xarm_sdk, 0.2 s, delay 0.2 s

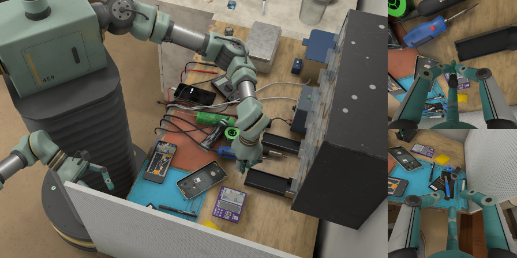R 411 -29 141, 71 50 -50, 49 -86 -15, 36, tips 0 -26 146, 23 13 147, -22 12 146. L 504 407 95, 0 0 -100, 56 83 0, 7, tips 0 14 146, 10 -5 147, -8 -3 146. Base. Camera 1015 -79 1259, -50 29 -82, 48 87 1
right.set_servo_cartesian([411.0, -29.1, 141.2, -163.6, -58.3, 15.9])
right.set_gripper_position(212)
right.move_thumb(0.0, -25.9, 146.5)
right.move_index(22.8, 13.1, 146.8)
right.move_middle(-21.7, 12.5, 146.2)
left.set_servo_cartesian([503.9, 406.6, 95.5, 179.8, 0.1, 145.9])
left.set_gripper_position(39)
left.move_thumb(0.0, 14.2, 146.3)
left.move_index(9.7, -4.6, 146.8)
left.move_middle(-8.3, -3.4, 146.0)
base.move(0.0, 0.0, 0.0)

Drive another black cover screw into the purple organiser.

right.set_servo_cartesian([411.0, -29.0, 141.3, -163.5, -58.4, 15.8])
right.set_gripper_position(214)
right.move_thumb(0.0, -25.4, 146.1)
right.move_index(22.3, 13.2, 146.2)
right.move_middle(-21.9, 12.5, 146.2)
left.set_gripper_position(108)
left.move_thumb(-1.0, -13.8, 129.2)
left.move_index(-11.5, 14.4, 128.7)
left.move_middle(12.0, 14.7, 128.8)
base.move(-0.1, 0.1, 0.0)
